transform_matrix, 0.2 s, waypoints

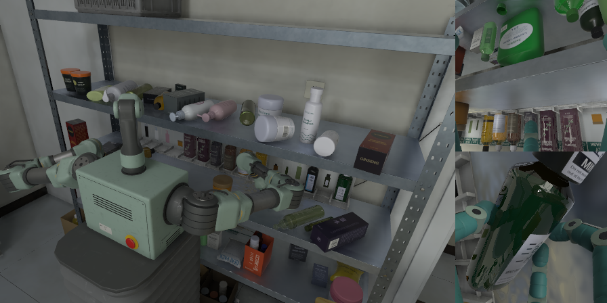R 599 -281 1027, 34 -55 -76, -55 54 -64, 48, tips 0 -47 146, 13 20 141, -14 20 142. L 326 395 1026, 46 -25 -85, 2 96 -27, 142, tips 0 82 147, 71 -41 147, -71 -41 147. Base. Camera -475 -539 1766, 81 39 -44, 46 -89 5
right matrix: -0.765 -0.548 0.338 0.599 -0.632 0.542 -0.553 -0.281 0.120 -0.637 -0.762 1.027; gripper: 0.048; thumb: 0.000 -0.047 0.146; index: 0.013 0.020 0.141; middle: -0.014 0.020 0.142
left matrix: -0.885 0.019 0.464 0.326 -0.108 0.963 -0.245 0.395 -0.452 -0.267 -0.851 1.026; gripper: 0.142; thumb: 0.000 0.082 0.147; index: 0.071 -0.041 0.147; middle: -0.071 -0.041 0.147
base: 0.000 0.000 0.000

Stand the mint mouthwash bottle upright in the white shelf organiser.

right matrix: -0.600 -0.656 0.458 0.621 -0.749 0.260 -0.609 -0.306 0.280 -0.708 -0.648 1.042; gripper: 0.032; thumb: 0.000 -0.011 0.135; index: 0.000 0.000 0.131; middle: 0.000 0.000 0.131
left matrix: -0.885 0.019 0.464 0.326 -0.108 0.963 -0.246 0.395 -0.452 -0.268 -0.851 1.026
